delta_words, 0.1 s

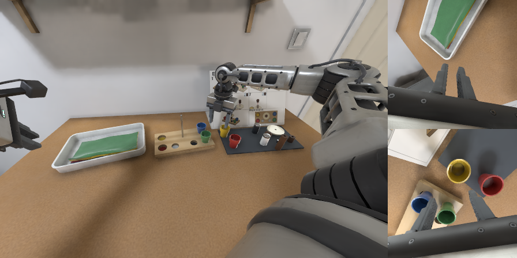R 110 329 474, -1 100 0, 85 1 -53, 61. L -389 211 228, -29 87 41, 50 50 -70, 18. Base. Head -35 38. Camera 433, 0 61 79, 100 0 0

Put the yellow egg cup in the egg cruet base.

R right 29 down 5 away 16 tipaway 0 B500500500
